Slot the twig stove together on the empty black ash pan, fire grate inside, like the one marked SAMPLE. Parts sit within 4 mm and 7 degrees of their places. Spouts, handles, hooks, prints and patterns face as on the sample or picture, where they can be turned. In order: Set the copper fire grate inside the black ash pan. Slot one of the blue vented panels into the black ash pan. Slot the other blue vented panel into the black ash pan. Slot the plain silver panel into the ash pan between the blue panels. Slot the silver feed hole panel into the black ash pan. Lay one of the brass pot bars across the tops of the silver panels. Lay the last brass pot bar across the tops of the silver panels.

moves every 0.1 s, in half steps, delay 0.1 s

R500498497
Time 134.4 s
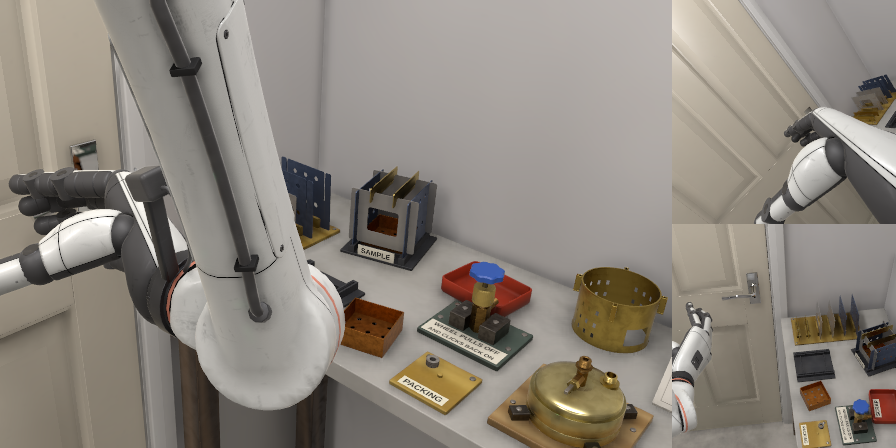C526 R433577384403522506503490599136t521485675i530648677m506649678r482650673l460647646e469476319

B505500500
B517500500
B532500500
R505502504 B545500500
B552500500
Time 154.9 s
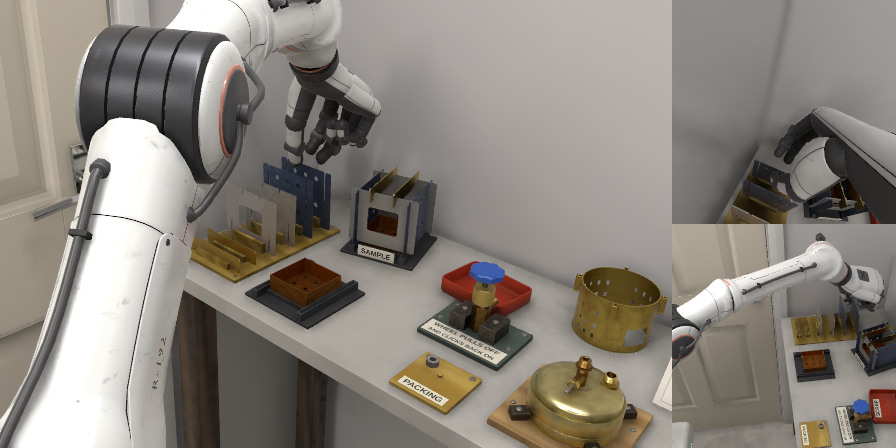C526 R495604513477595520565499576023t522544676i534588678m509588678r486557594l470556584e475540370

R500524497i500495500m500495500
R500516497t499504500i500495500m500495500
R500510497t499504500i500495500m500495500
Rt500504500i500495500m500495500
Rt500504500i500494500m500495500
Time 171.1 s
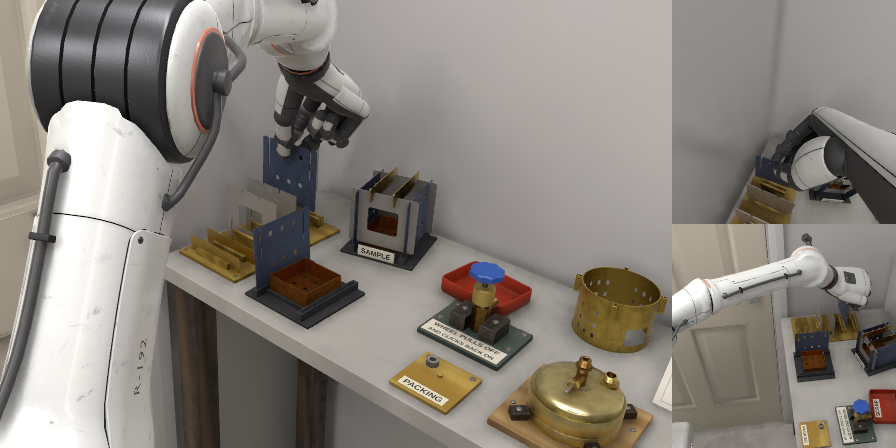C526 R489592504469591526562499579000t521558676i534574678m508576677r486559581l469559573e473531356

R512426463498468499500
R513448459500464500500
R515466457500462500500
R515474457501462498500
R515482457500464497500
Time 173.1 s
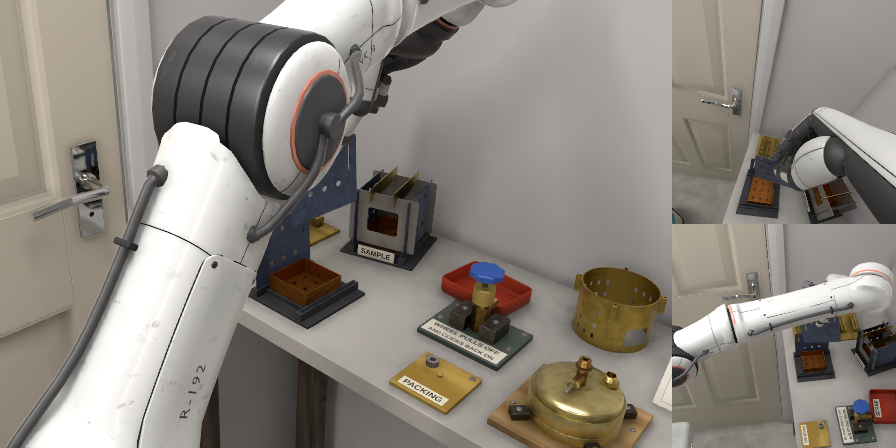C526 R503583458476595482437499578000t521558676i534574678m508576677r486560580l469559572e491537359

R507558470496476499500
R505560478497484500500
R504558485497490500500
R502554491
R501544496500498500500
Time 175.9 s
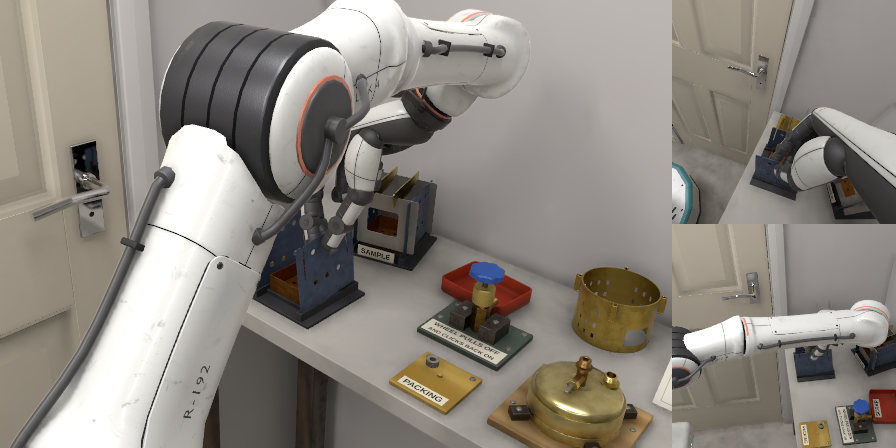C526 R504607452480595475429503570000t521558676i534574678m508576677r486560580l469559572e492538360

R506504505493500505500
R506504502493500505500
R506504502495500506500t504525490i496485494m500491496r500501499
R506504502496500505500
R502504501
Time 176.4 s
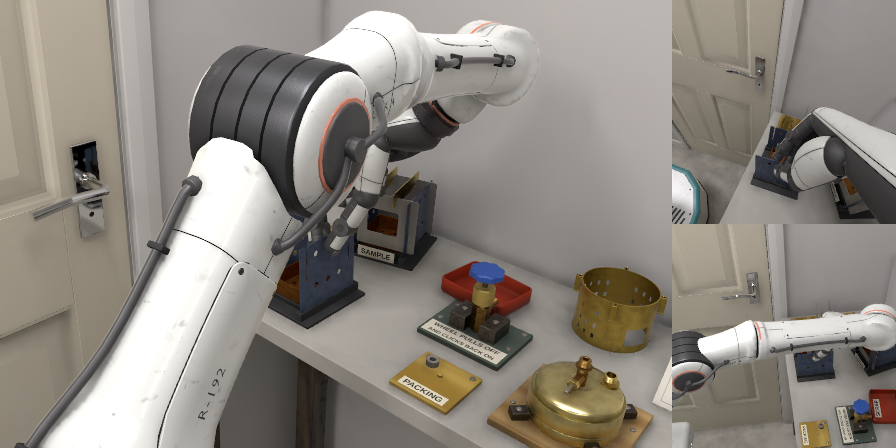C526 R505609453475592469428504570000t521558676i535574678m509576677r486561580l469559572e496543365

R500504500
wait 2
Rt503519493i496489496m499493497
Rt501507498i499496499m500498499
R500498497500500500500t500499500i500501500m500501500
Rt500499500m500501500
Rt500498500i500502500m500502500
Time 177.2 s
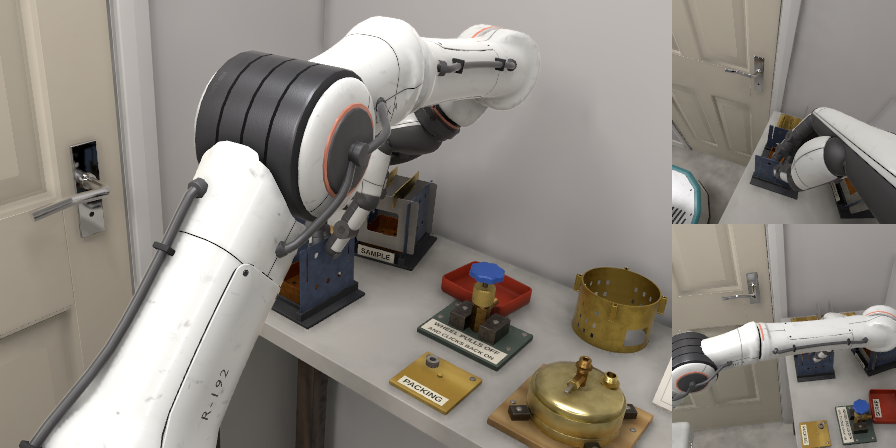C526 R505610454475592469429504570000t521556677i535575679m509577677r486561579l469559572e496543365

Rt500498500i500502500m500502500
Rt500495500i500507500m500506500r500499502l500499502
Rt500494500i500508500r500500505
Ri499506500r500498505l501497508
Rt500498500r500497509l501498505
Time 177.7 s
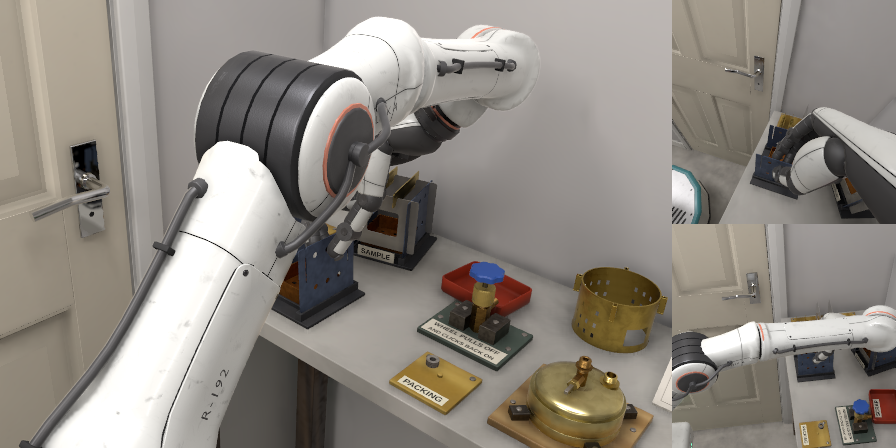C526 R505610454475592469428504570011t521551677i535583678m509583677r486560583l469558574e496543365

Rl502497505
Rr500501505l501499506
Rr500500503
Rr500500503
hold
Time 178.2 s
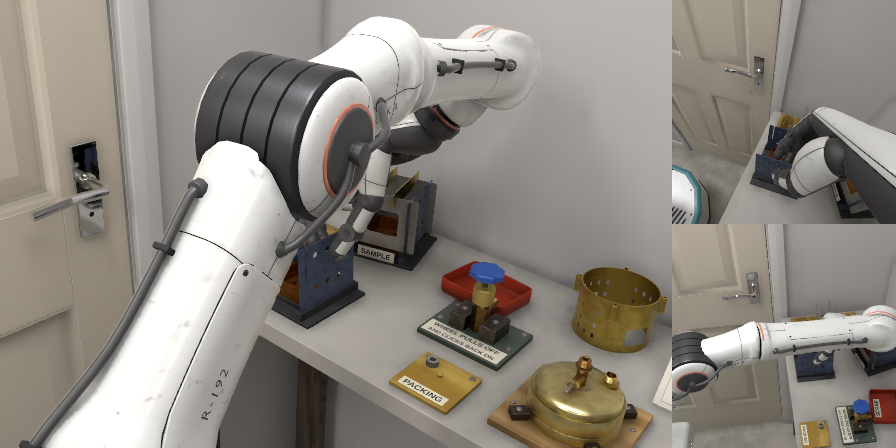C526 R505610454475592469428504570013t521549677i534584678m509584677r486558592l470555584e496543365

R500494497t500497500i500502500m500502501
R500480497t500492500i500508500m500508501
R501460498500502500500t500491500i500508500m500509501
R499434502500504500500m500507500
R495416506500508500500
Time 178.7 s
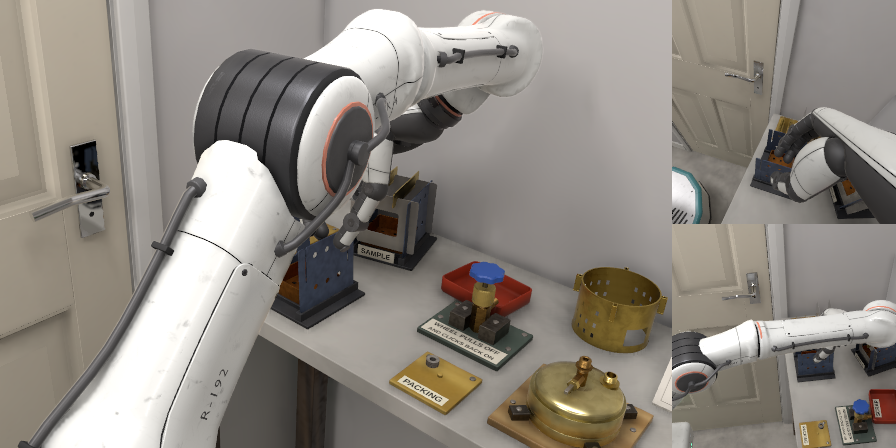C526 R505602454474592469430504571030t521541677i534592678m509592678r486558593l470555584e495543365

R492422516502520501500
R487440528502530504500
R484462531502534504500
R483478533500536503500
R483488533502538504500
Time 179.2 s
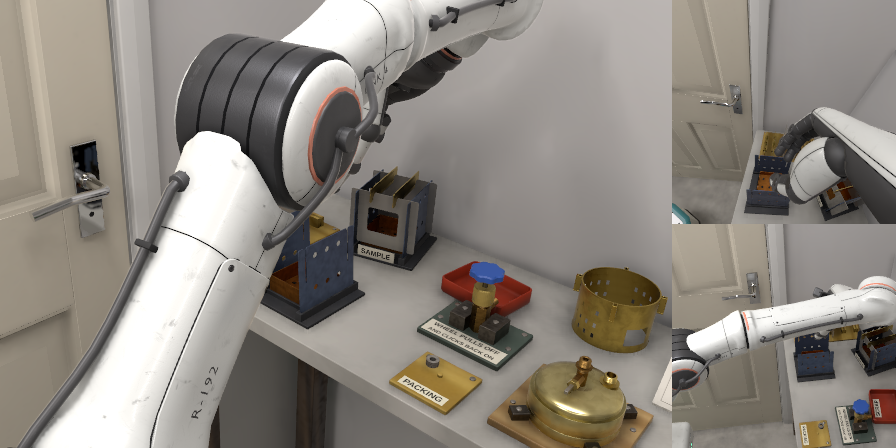C526 R501587462465591478451503587031t521540677i534592678m509593678r486558593l470555584e492539361

R483494533503538503500
R483498530503538503500
R482500531503538503500
R484502531503536503500
R483500533504536501500
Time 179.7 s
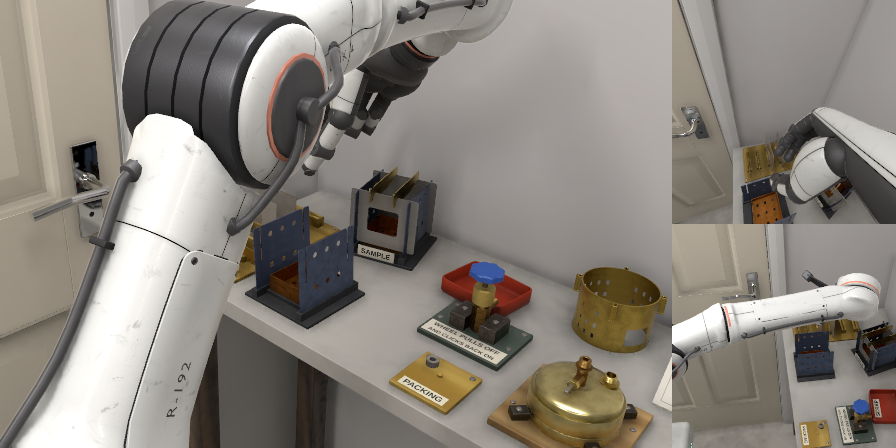C526 R496587472457590492483501598031t521540677i534592678m509593678r486558593l470555584e486532354

R482500531504538501500
R482502531503538503500
R482502531503538503500
R482502531502538501500
R480502530502538501500
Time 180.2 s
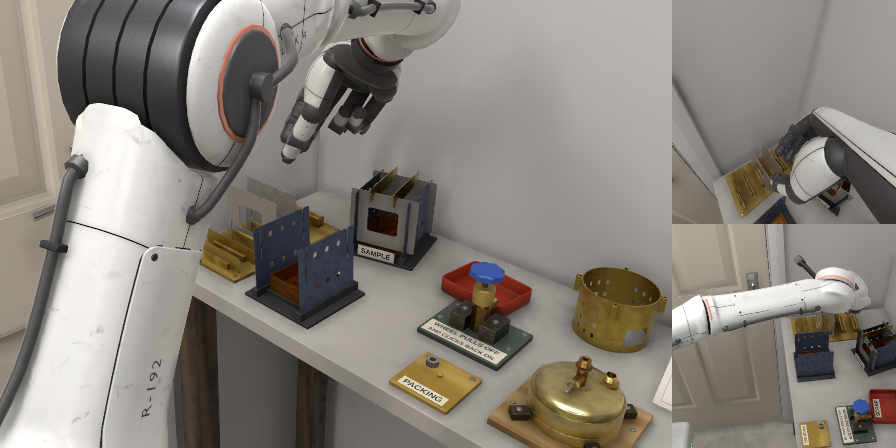C526 R491587482455589508517500598031t521540677i534592678m509593678r486558593l470555584e479528348

R479504532502538501500
R480508530502538501500
R482510531503536500500
R482520531503536500500
R480530530503536503500
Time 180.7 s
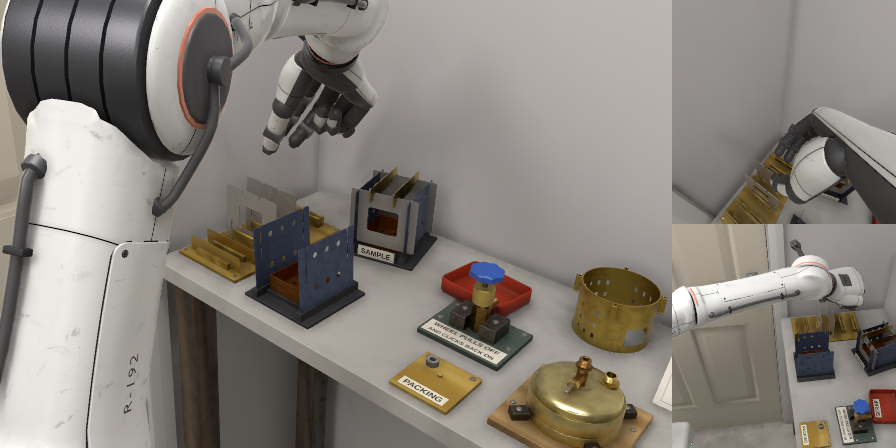C526 R486590493458588524550500587031t521540677i534592678m509593678r486558593l470555584e474527347

R481544526503532503500
R486554520502524501500
R491552511501514498500
R496540502501506498500
R498518499
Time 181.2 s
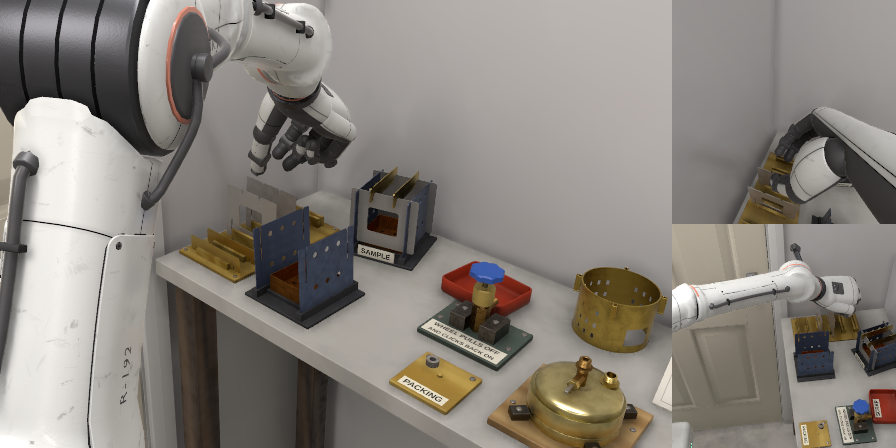C526 R483602498462587533565499576031t521540677i534592678m509593678r486558593l470555584e471527349

hold
R500498497
hold
R500500497t500504500i500496500m500496500
R500510497t500506500i500494500m500494500
R500522497t500506500i500493500
R500528497t500505500i500493500m500494500
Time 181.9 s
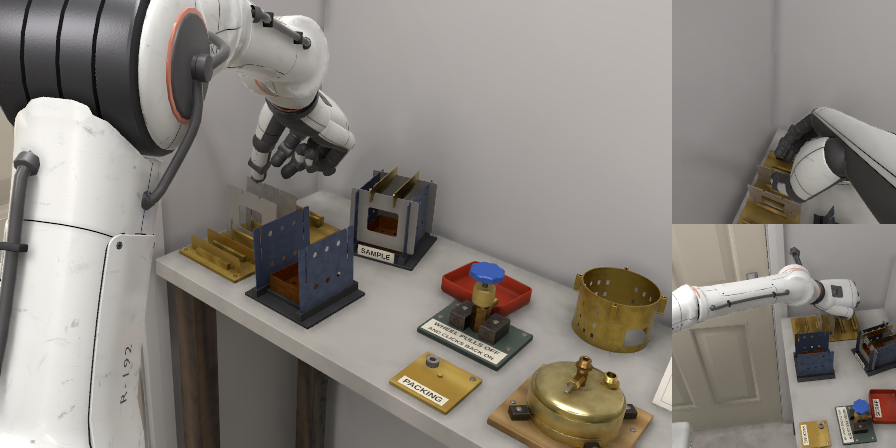C526 R483604498462587533565499576023t521544677i534588679m509589678r486558593l470555584e471528350

R501530496t500504500i500493500m500494500
R503528497t500504500i500493500m500494500
R500524497t500505500i500493500m500494500
R500512497t500505500i500493500m500494500
Rt500505500i500495499m500494500
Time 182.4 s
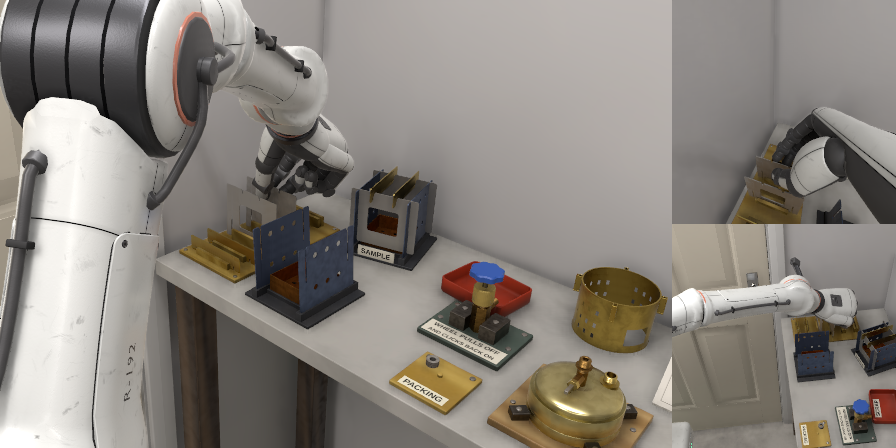C526 R483612498462587533565499576006t521551677i534577679m509580678r486558593l470555584e472529352

Rt500505500m500494500
Rt500501499i500497499m499499499
Rt501509497i498493498m499496497r500500499l500500499
Rt502518493i497489496m499492495r500500496l501500496
Rt503526490i496487495m499489495
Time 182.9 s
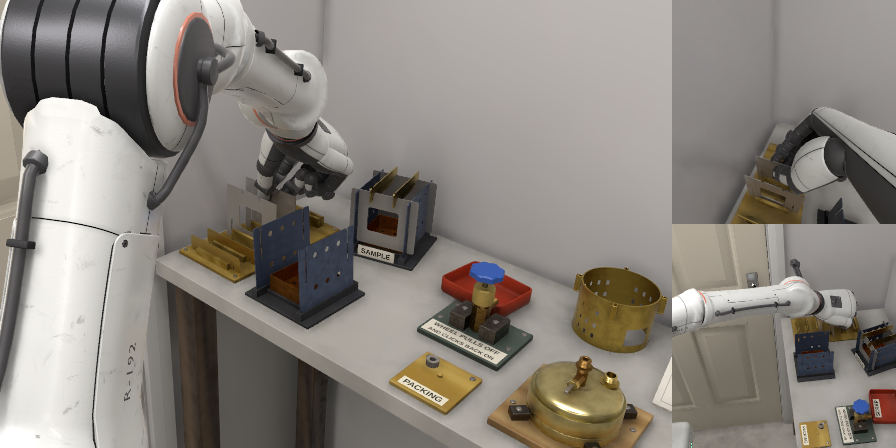C526 R483612498462587533565499576000t521555676i534573678m509574677r486558593l470555584e472529352

Rr500500496l501501496
Ri497487495r500500496l501501496
Rr500500496
Rr500501496l500501497
Rr499501496l500501497
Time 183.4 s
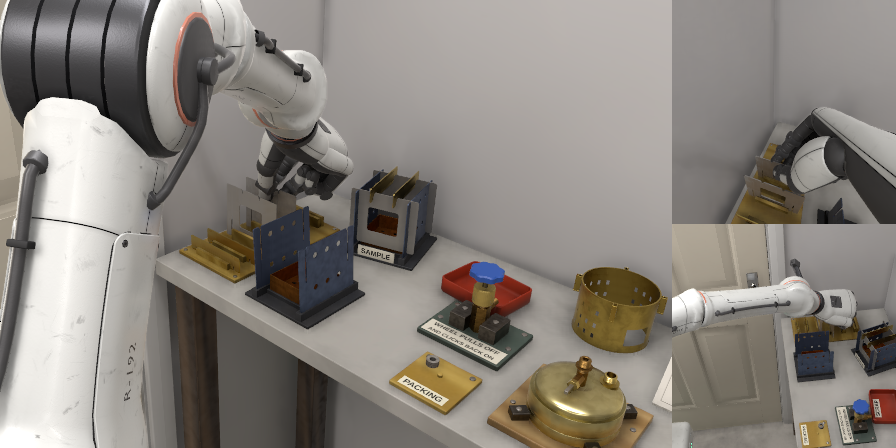C526 R483612498462587533565499576000t521555676i534572678m508573677r486557586l470556577e472529352

hold
Rr499501496l500501497
hold
R501496498
Rr500502498l500501499
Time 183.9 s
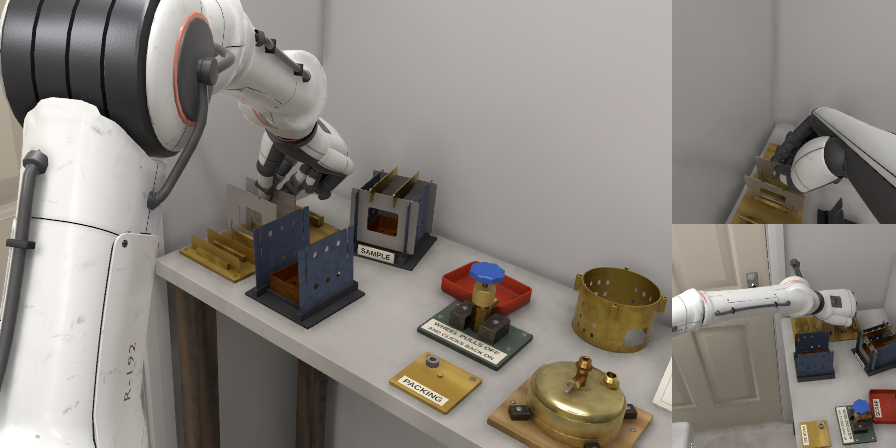C526 R483612498462587533565499576000t521555676i534572678m508573677r486559581l469558573e472529352

hold
R500496497500500500500
hold
R500488497
R501474498
R501456498
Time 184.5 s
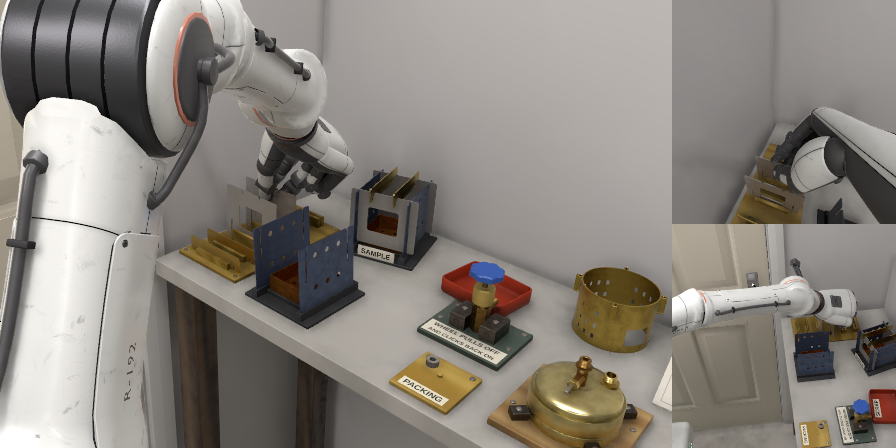C526 R483611498462587533565499576000t521555676i534572678m508573677r486560579l469559572e472528351

R501442496
R506430487
R515418476
R526418459501500498500
R538432445
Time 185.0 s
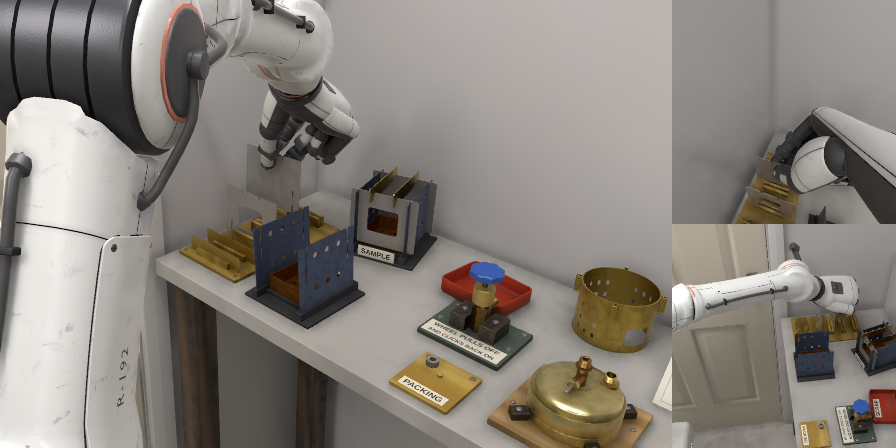C526 R486593495463587533565499576000t521555676i534572678m508573677r486560579l469559572e471525343

R546450432501500498500
R549462426
R550470424501500498500
R550474427501500498500
R543486437
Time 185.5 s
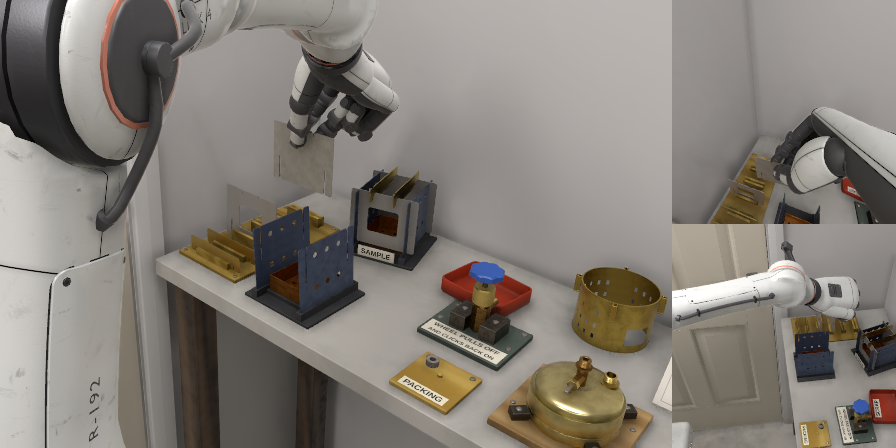C526 R499582477465587536566496575000t521555676i534572678m508573677r486560579l469559572e470521327

R534504450500500500500
R521520468
R511526483
R504520493
hold
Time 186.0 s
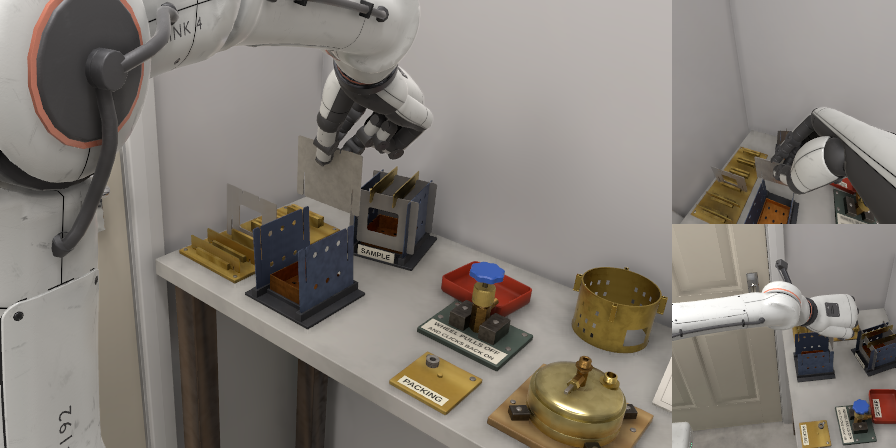C526 R505585467465586536566496575000t521555676i534572678m508573677r486560579l469559572e469520322

hold
hold
R500502497498504499500
R497506497498506499500
R497506497500506500500
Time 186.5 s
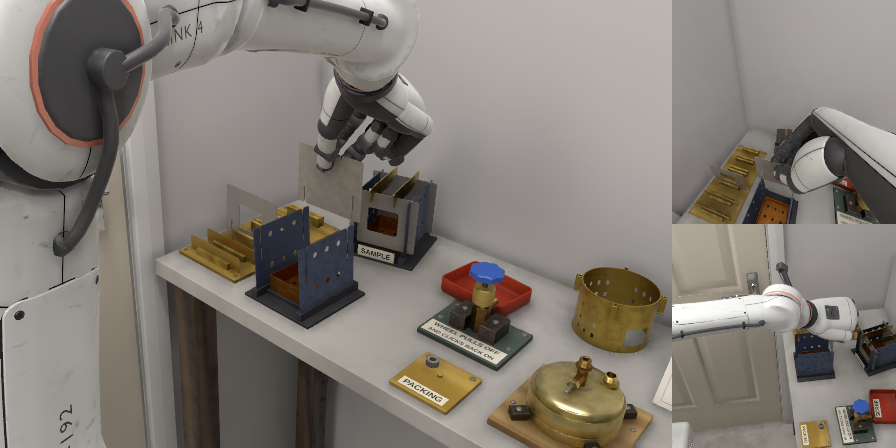C526 R505587467466587536567496574000t521555676i534572678m508573677r486560579l469559572e469520322

R500504497500506500500
R500502497500504500500
hold
hold
hold
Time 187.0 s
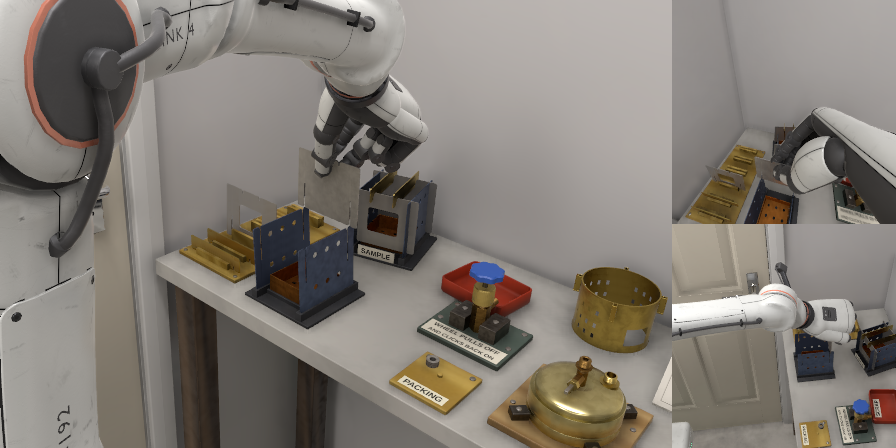C526 R505588467467587537570496572000t521555676i534572678m508573677r486560579l469559572e468520322

R501500498
R501504498
R500508497500502500500
R500510497
R500508497
R501508498
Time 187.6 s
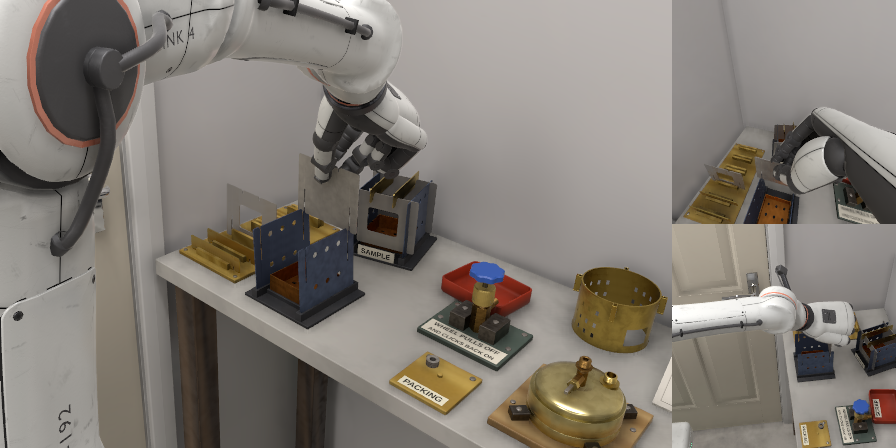C526 R505591467467587537570496571000t521555676i534572678m508573677r486560579l469559572e468520322

R500508497
R500508497
R500508497
R501510498
R501510498
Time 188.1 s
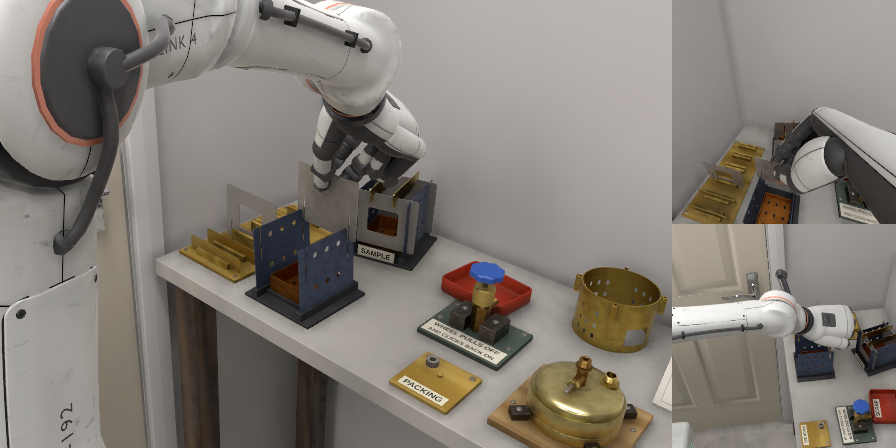C526 R505594467467587537570496571000t521555676i534572678m508573677r486560579l469559572e469520323

R501508496
R501508496
R501508498
R501508498
R500510497m499490494r500501500
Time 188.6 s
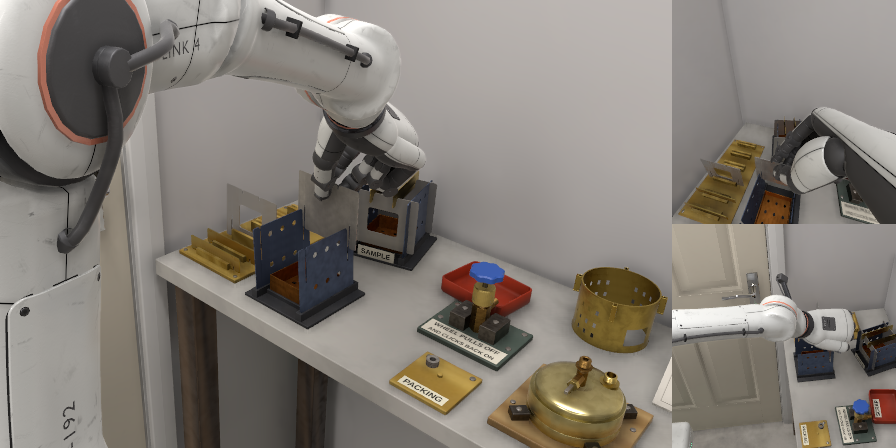C526 R505597467467587537570496571000t521555676i534572678m508573677r486560579l469559572e469520323

R500510497
R500510497
R501508498
R501508498
R500508497
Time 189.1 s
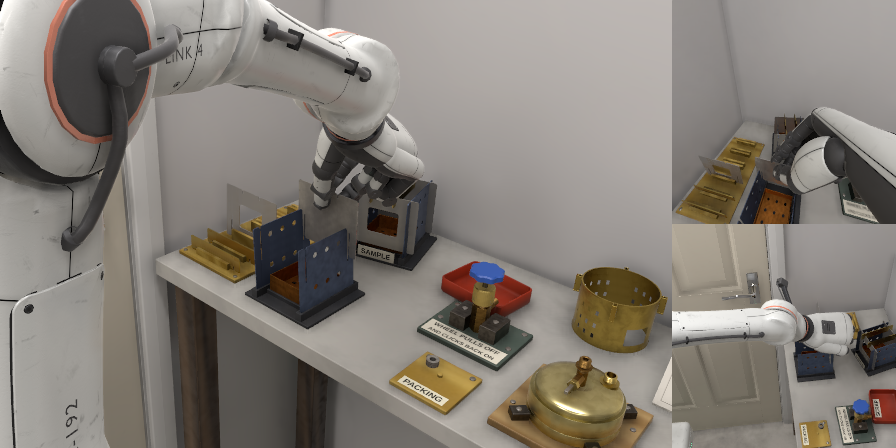C526 R505600467467587537570496571000t521555676i534572678m508573677r486561580l469559572e469520324

R500508497
R500508497
R500508497
R503510497
R503508497
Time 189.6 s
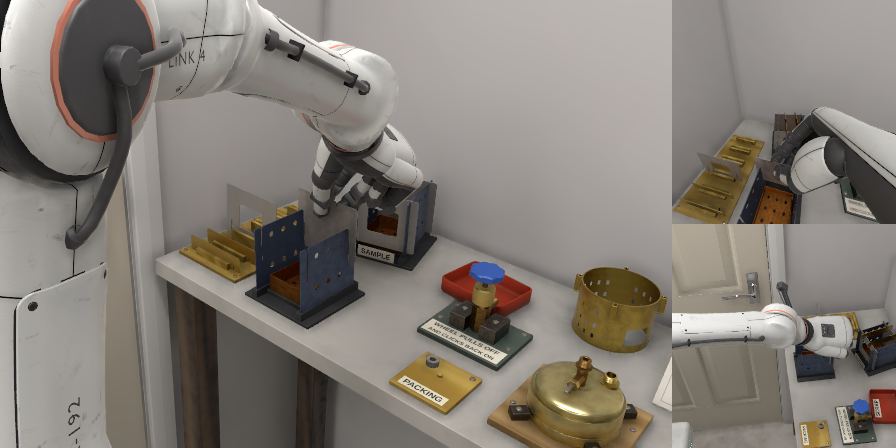C526 R505603467467587537570496571000t521555676i534572678m508573677r486561580l469559572e469520325

R503508497
R503508497
R503508497
R501508496
R501508496
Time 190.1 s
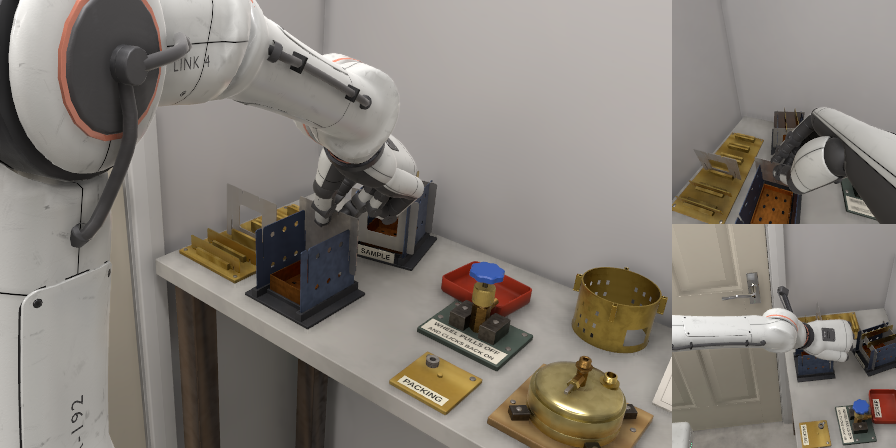C526 R505606467467587537570496571000t521555676i534572678m508573677r486561580l469559572e470521326

R501510496i496487495m500490495
R503510497
R501508498
R501508498
R500508497
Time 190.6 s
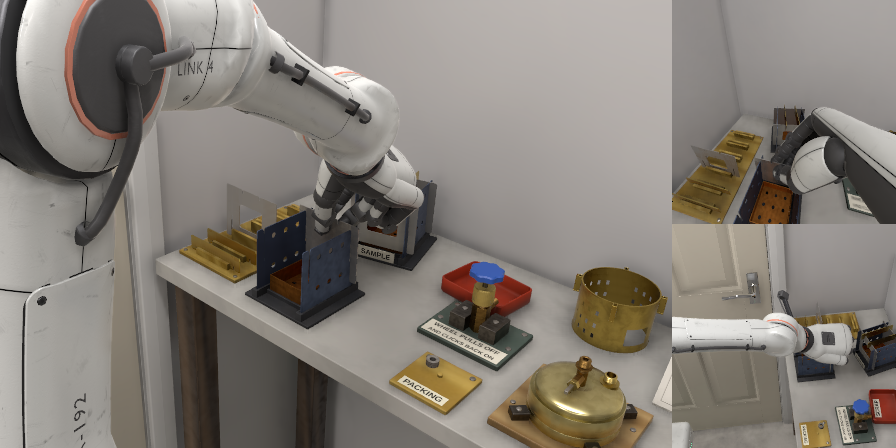C526 R505609467467587537570496571000t521555676i534571678m509573677r486561580l469559572e470521327

hold
R500500497
hold
hold
Rt502513496i498493497m499495497
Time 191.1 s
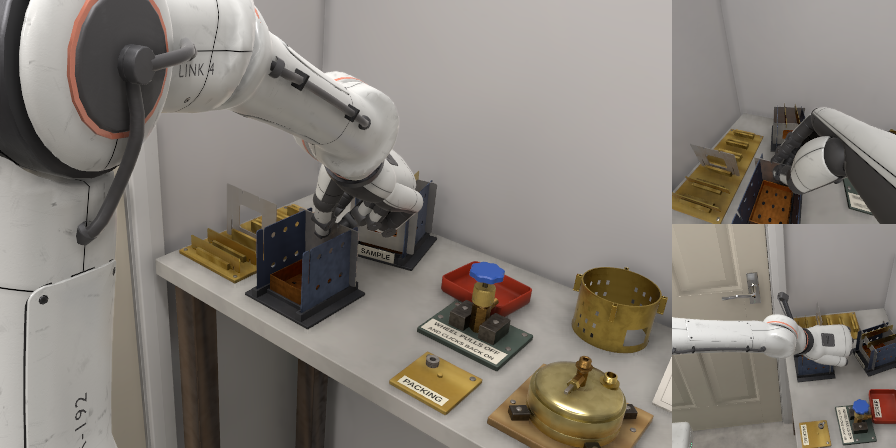C526 R505610466467587537570496571000t521555676i534572678m509573677r486561580l469559572e470521327

R501498498t499500500i500499500m500499500
Rt500499500i500501500m500501500
Rt500499500i500502500m500502500
Rt500499499i501507501m500502499
Rt500498500i500505501m500503500
Rt500493500i500513501m500507500r500497504l501498503
Rt500495500i500509500m500507501r500495505l501496505
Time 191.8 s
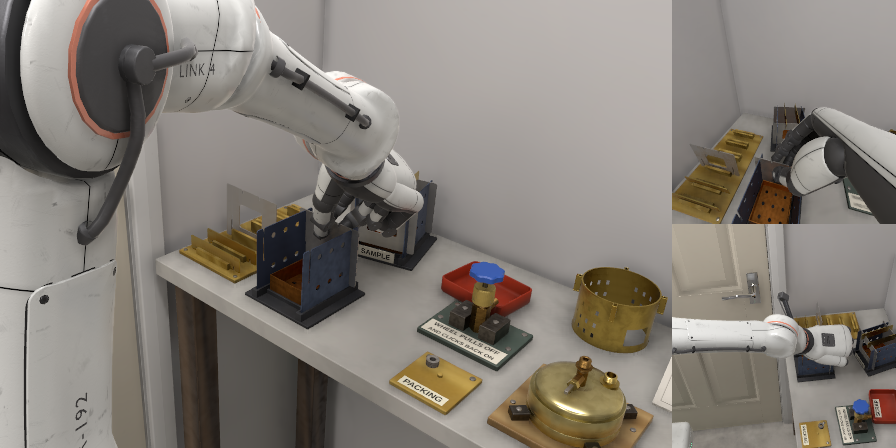C526 R506610466467587537570496571004t521552676i534578679m509577677r486561580l469559573e470521327

Rt500498500i500505499r500498508l500499506
R500492497t501500500m500504501r500499505l500499504
R500476497t500494500i499505499m500508500r500500504l501500502
R498454499t500492500i499508499m500510500r500500503l501500502
R496430502r500500503l501500502
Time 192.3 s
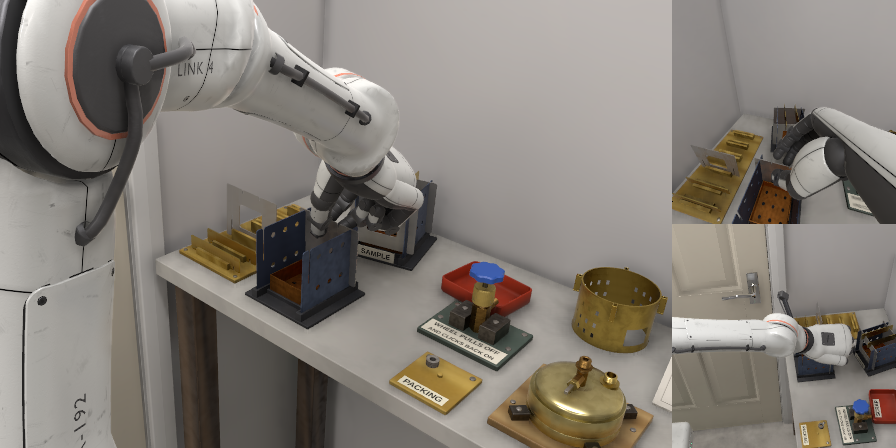C526 R505607466467587537570496571021t521545676i534587678m509587678r486557588l469556579e470521325

R487420510498498499500i500504500r500500503l500500502
R468430526497498497500r500500503l500500502
R449456543494496498500r500500503l500500503
R431480557493494496500
R422498565494494495500l501500502
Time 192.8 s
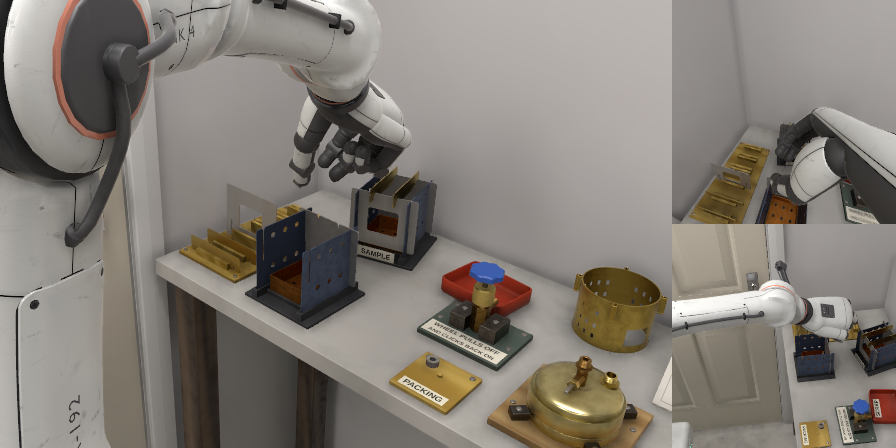C526 R497591474468589534569497573032t521540676i533593678m509593678r486557593l469556583e469521329

R419508566495494496500
R426516561497496497500
R443534546497496497500l500499500
R462548530498496499500
R483544512
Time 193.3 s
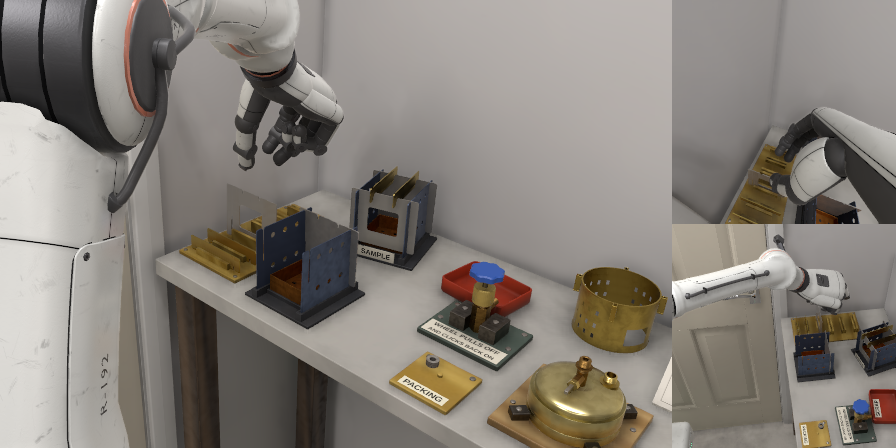C526 R478597490470592527565499576032t521540676i533593678m509593678r486557594l470556584e468525343

R494532501502500501500
R501514496
hold
hold
R501498498
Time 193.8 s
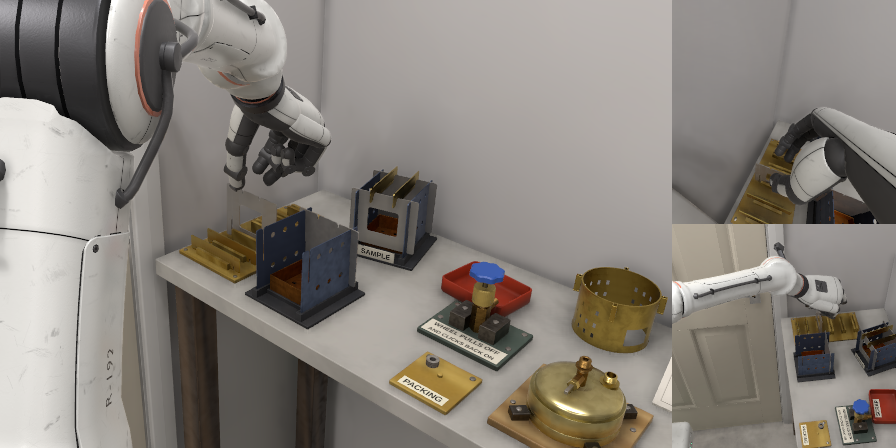C526 R476603491470591527565499576032t521540676i533593678m509593678r486557594l469555584e468525344

R501502498t500503500i500497500m500496500
R500512497t500504500i500495500m500495500
R500522497t500504500
R500528497t500504500i500495500m500495500
R500528497t500503500i500495500m500495500
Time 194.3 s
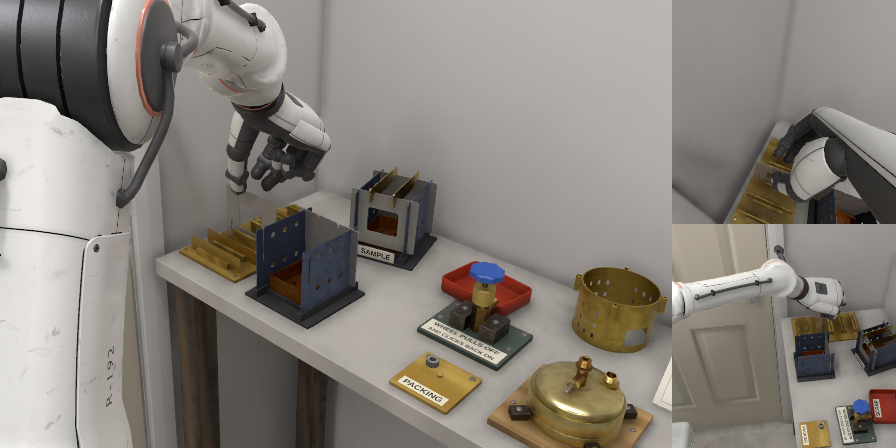C526 R476606491470591527565499576023t521544676i533588678m509588678r486557594l469555584e468526345

R501524498t500503500i500495500m500495500
R501518498t500503500i500495500m500495500
R501510496t500504500i500495500m500495500
Rt500504500i500495500m500495500
Rt500504500i500495500m500495500
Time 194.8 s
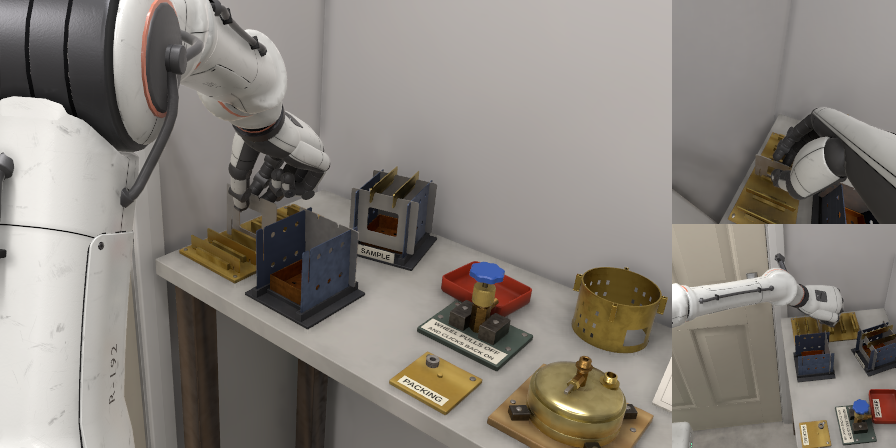C526 R476612490470591527565499576010t521549676i534580678m509580678r486557594l469555584e468526346

Rt500504500i500495500m500495500
R500498500t500504500i500495500m500495500
Rt500504500
Rt500504500
Rt500506498i499496498m500497498r500500499
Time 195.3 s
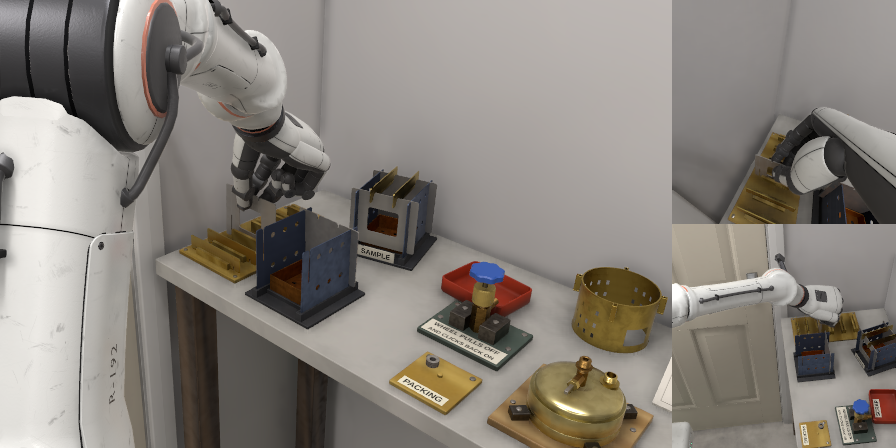C526 R477612491470591527565499576000t522554677i534574679m509574678r486557594l469555584e468526347

Rt501515494i498492496m499493495r500500496l501501497
Rt502524490i497488494m499488493l501501496
Rt503524490i497488495r500500496
Rt503523491r500500496l501501496
R500492497r500500496
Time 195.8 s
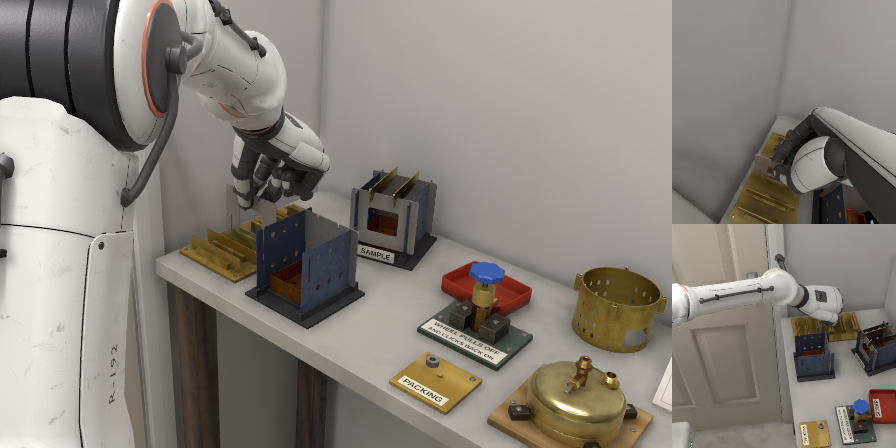C526 R476612491470591527565499576000t522556676i534573677m509573677r486557589l470556580e468526347

R500478497r500501496l501501497
R501458498r499501496l500501497
R502436494
R506422487r499501496l500501497
R512412471
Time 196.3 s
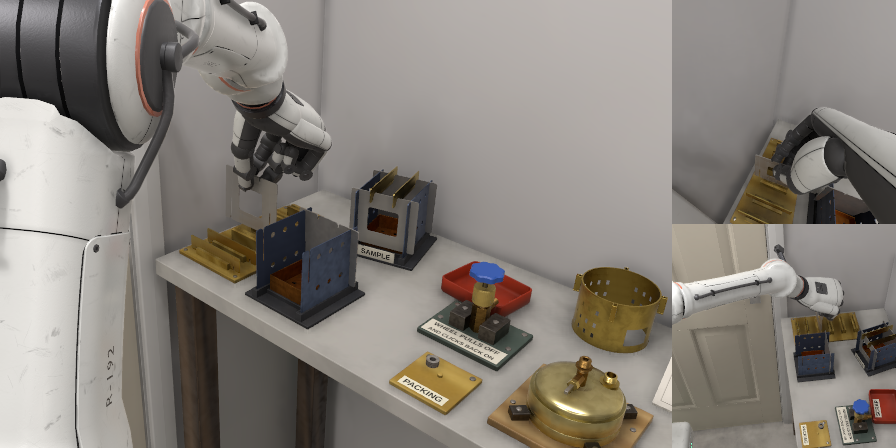C526 R477600490470591527565499576000t522556676i534573677m509573677r486558583l470558575e468525343

R518414450501500498500r500501497l500501497
R525428430
R531444416501498498500r500502498
R536458410501498498500
R536464407501500498500
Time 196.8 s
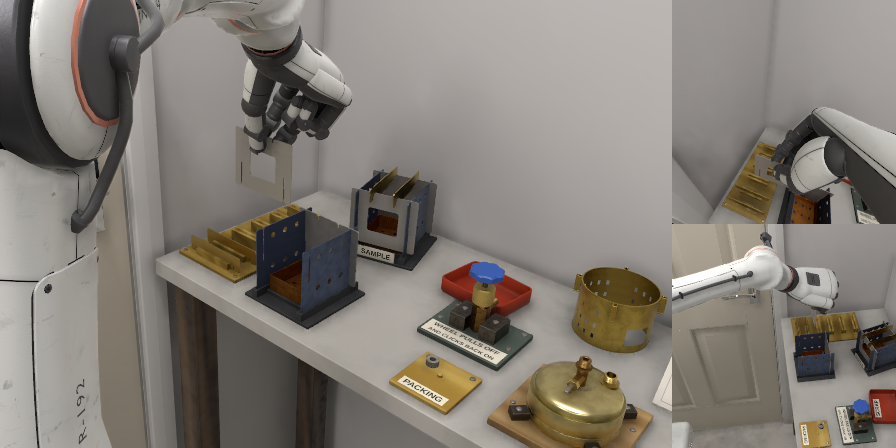C526 R484582471471591529565496576000t522556676i534573677m509573677r486560580l469559572e467520323

R534470409501500498500
R531482419500498497500
R526510438500498497500
R517534457
R509540476
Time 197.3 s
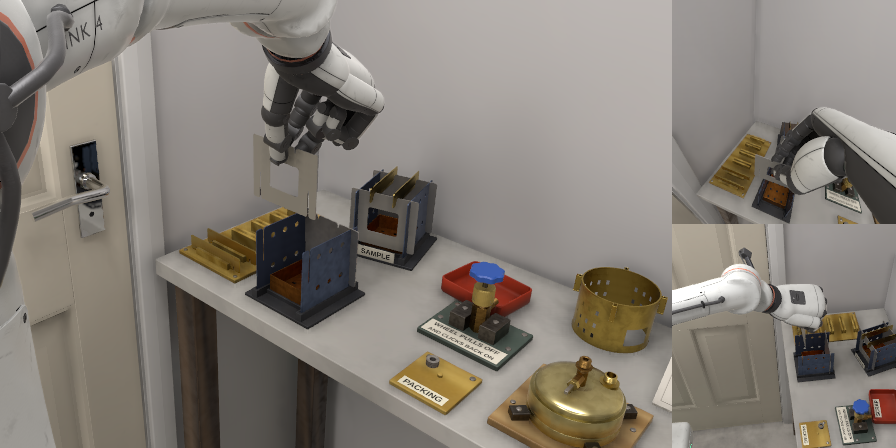C526 R492582452473591531565494576000t522556676i534573677m509573677r486560579l469559572e463520306

R504530493
R503516497
hold
hold
hold
